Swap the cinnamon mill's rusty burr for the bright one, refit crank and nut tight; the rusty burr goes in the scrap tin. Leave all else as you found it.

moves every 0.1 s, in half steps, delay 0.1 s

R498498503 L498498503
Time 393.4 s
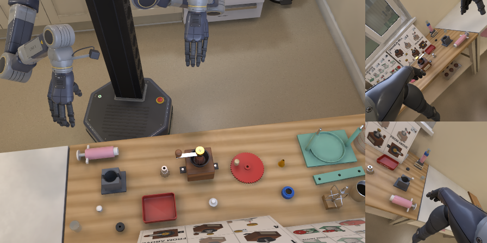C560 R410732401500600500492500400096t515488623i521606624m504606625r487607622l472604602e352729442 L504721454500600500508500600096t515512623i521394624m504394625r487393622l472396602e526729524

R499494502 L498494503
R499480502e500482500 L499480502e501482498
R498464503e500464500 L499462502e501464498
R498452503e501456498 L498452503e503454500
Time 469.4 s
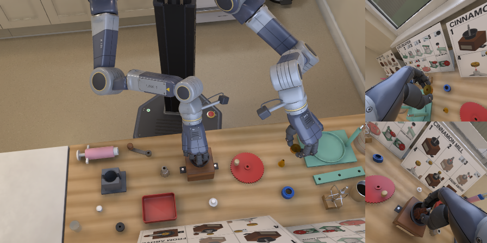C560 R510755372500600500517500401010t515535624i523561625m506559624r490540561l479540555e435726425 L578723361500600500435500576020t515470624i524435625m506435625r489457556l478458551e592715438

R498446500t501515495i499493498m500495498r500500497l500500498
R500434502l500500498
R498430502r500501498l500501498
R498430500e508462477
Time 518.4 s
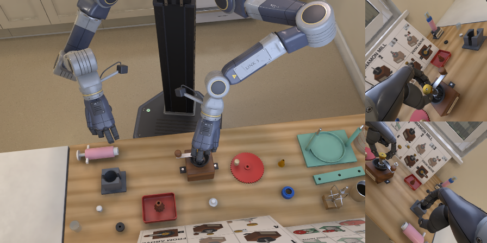C560 R442734382500600500533500406033t515523624i524570625m507570625r490540566l479539560e395735450 L511748372501600501540499592020t514470624i524435625m506435625r490459557l478459552e589664423

L500498502500558502500
L500498500500554502500
L500498500500550502500e515544507
L498498500500550502500
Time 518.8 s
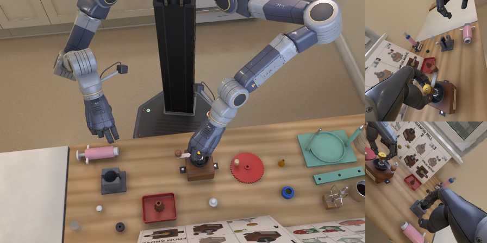C560 R441734382500600500533500406033t515523624i524570625m507570625r490540566l479539560e395735450 L511748372501600500574499567020t514470624i524435625m506435625r490457556l478458551e593668427

L500498500500554500500
L498498502500566500500
L498498502500576500500
L498498502498584500500e465548465
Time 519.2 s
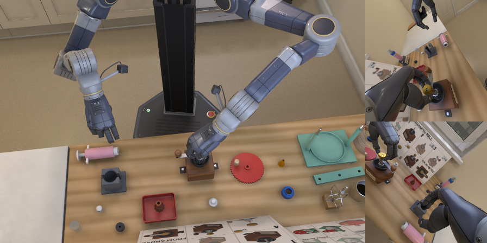C560 R442734382500600500533500406033t515523624i524570625m507570625r490540566l479539560e395735450 L511748371500600501596500527020t514470624i524435625m506435625r490457556l478458551e593684425

L498500502498594500500
L498500504500602500500e427520438
L498500504500602498500
L498500504500602498500e405494436
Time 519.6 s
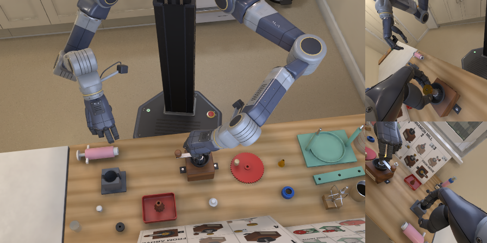C560 R442734382500600500533500406033t515523624i524570625m507570625r490540566l479539560e395735450 L511748371499600500590500457020t514470624i524435625m506435625r490457556l478458551e579689414

L498500504500602498500
L498498504500576498500
L500498506500534498500e461492481
hold
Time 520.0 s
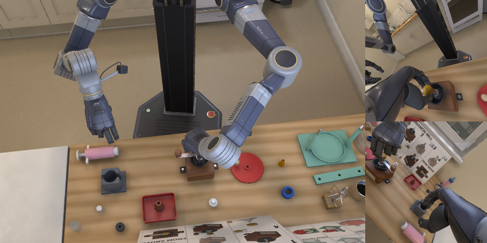C560 R441735382500600500533500406033t515523624i524570625m507570625r490540566l479539560e395735450 L511748371499600501548501412020t514471624i524436625m506436625r490457556l478458551e565687406

hold
L500498504500500500500
hold
hold
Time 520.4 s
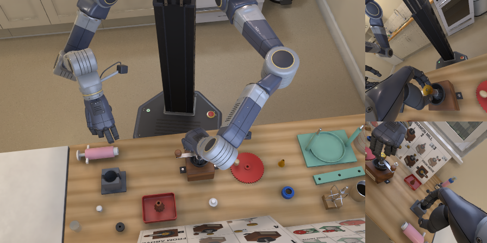C560 R441734382500600500533500406033t515523624i524570625m507570625r490540566l479539560e395735450 L511748371498600501547502412020t514471624i524436625m506436625r490457556l478458551e565687406

hold
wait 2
L500498504498500496500e494512500
Le492524499
Lt501488497i499505498m500504498
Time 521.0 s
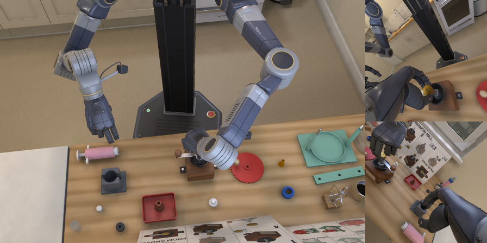C560 R441734382500600500533500406033t515523624i524570625m507570625r490540566l479539560e395735450 L511748371499600501547501412020t514471624i524436625m506436625r490457556l478458551e565690406

Lt500496500i500501500m500501500
Lt500501500i500499500m500499500
L500500504t500502500i500498500m500498500
L500500504498490498500t500503499i500496500m500496500
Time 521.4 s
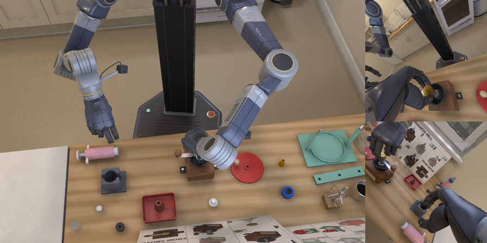C560 R441734382500600500533500406033t515523624i524570625m507570625r490540566l479539560e395735450 L511748371499600500547501412024t514474625i524435625m506435625r490457556l478458551e565690406

L502500502498454498500m500496500
L502500502500416498500t500502500
L502498502500400500500i500499500r500501501l500501501
L502498502498398500500t501501500i500499500m500499500r500502503e582520561
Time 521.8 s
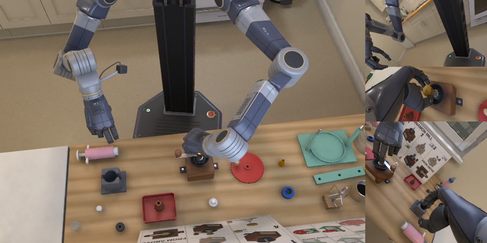C560 R441734382500600500533500406033t515523624i524570625m507570625r490540566l479539560e395735450 L511748372501600500585499448030t514476624i524431625m506431625r490458556l478458551e578695414

L502498502498398500500t501500500i500499500r500502506l501502505
L500498502500400502500i500499500l501501504e567498561
L500498502498406502500m501499500
L500498500498412500500r500500502l501501503
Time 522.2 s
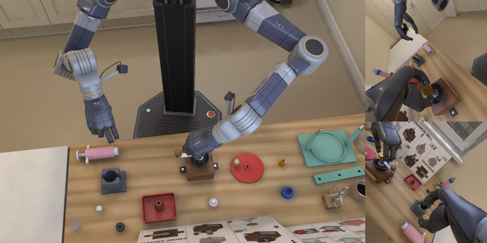C560 R441734382500600500533500406033t515523624i524570625m507570625r490540566l479539560e395735450 L511748372501600500598499521031t514477624i524430625m506430625r490460562l479460556e593695427

L500498502498422502500r500500502
L500498502500430502500r500500502e515446507
L500500502500434500500r500500502l500500502
L498500504500432500500r500500502
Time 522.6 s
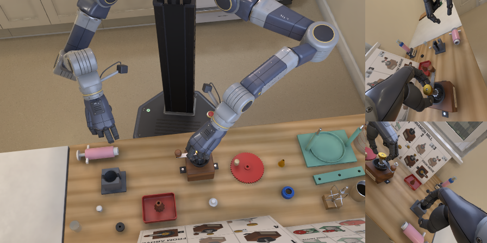C560 R441734382500600500533500406033t515523624i524570625m507570625r490540566l479539560e395735450 L511748371501600500572499569032t514477624i524430625m507429625r490460564l479461558e596685430

L498500504500430500500
L500498502500426500500
L498498500500416500500e461524459
L498498500500404500500
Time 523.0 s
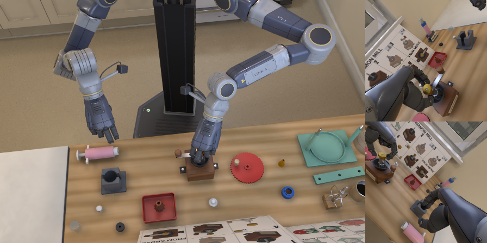C560 R441734382500600500533500406033t515523624i524570625m507570625r490540566l479539560e395735450 L511748372500600501522499597032t514477624i524430625m507429625r490460566l479461559e591688424

L500498500500398498500e423528436
L500498500500398498500
L500500502500398498500e406530444
L500502504500398498500e408506449
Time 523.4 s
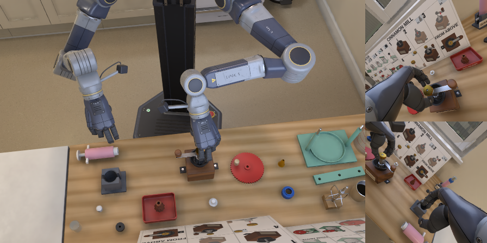C560 R441734382500600500533500406033t515523624i524570625m507570625r490540566l479539560e395735450 L511748371499600500448500585032t514477624i524430625m507429625r490460566l479461559e574695412

L500502504502398498500e412466451
L502500504502398498500e415440457
L502498504502398498500e422438468
L500496504502398498500e428438476
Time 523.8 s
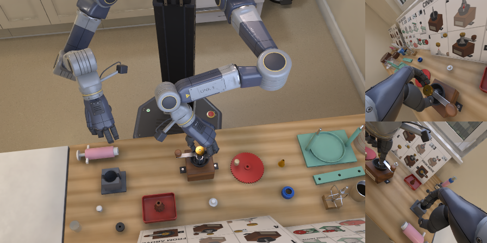C560 R441734382500600500533500406033t515523624i524570625m507570625r490540566l479539560e395735450 L511748372500600500403500524032t514477624i524430625m507429625r490460566l479461559e556685403

Re498502498 L500496502502398500500e435444485
L500496502500400500500e444452492
L500496502500432500500e466468497
hold
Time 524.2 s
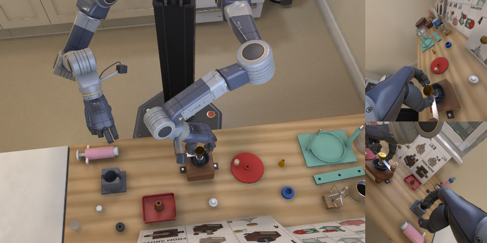C560 R441734382500600500533500406033t515523624i524570625m507570625r490540566l479539560e395735450 L511748371501600500409501458032t514477624i524430625m507429625r490460566l479461559e545674401

hold
L502500502500500500500
hold
Lt501498500i500502500m500502500
Lt501490500i500510500m500510500
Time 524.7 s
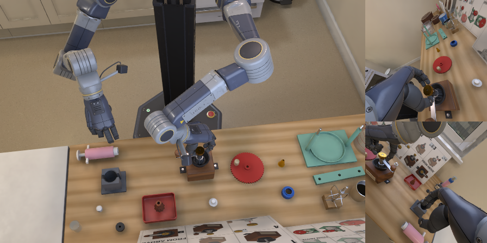C560 R441734382500600500533500406033t515523624i524570625m507570625r490540566l479539560e395735450 L511748371501600500410501456032t514476624i524430625m507430625r490460566l479461559e545674401

Lt500489500i500511500m500511500e494494500
Lt500499500i499500500m500499500
L502498502500502502500t501493498i499499499m499499499r500500499l500500499e490484499
L500500502500534502500t501487495i499503498m499502497r500500497l500500497e492456505
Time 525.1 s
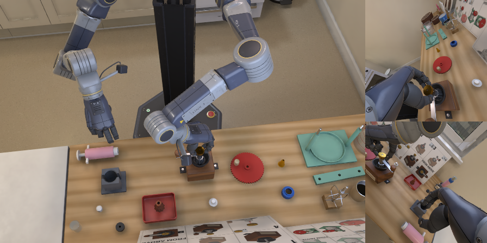C560 R441734382500600500533500406033t515523624i524570625m507570625r490540566l479539560e395735450 L511748372500600500410500457023t515473625i524435626m507434625r490460566l479461559e544672401

L502498502500576500500t501484495i499506498m500505498l501500497
L504496502500598500500t501484496i499509498m500508498r500500497e517456509
L504496502500600500500t500485496r500500497l501499497
L504498502500600500500
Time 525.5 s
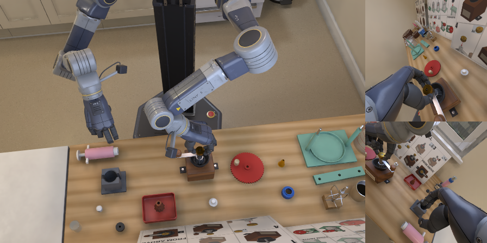C560 R441734382500600500533500406033t515523624i524570625m507570625r490540566l479539560e395735450 L511748371500600500401500513020t516471624i524435625m506435625r490460562l479461556e548661403

L502498502500600500500r500500497l500500498
L502498502500600500500t500484495m500506498r500500497l500500498e560468525
L502498502500600502500e578484530
L502498502500600502500
